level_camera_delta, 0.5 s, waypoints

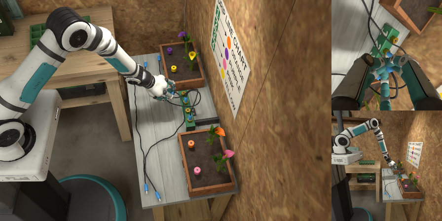R -1 1200 864, 57 80 19, 81 -52 -28, 11, tips 0 -10 144, 9 -3 143, 13 8 145, -13 9 146, -9 -3 143. Base. Camera 1342, -2 84 54, 100 2 0

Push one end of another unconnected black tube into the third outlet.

R567515455465473466489t500508495i489504492m485490490r514489490l511504493 B500500500
